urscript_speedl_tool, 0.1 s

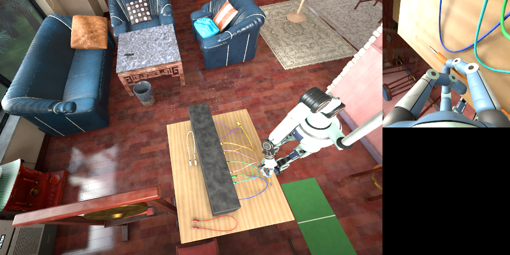R 417 1217 310, 8 80 -60, -10 60 79, 13, tips 0 28 100, 7 3 145, -6 3 145. Base. Camera 1254, -8 86 51, 100 9 0

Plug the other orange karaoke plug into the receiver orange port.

speedl(in_tool([0.002, -0.023, -0.029, 0.00, 0.00, 0.00]), a=5)
rq_move(223)
set_thumb([0.000, 0.000, 0.000])
set_index([0.000, 0.000, 0.000])
set_middle([0.000, 0.000, 0.000])
set_base([0.000, 0.000, 0.00])
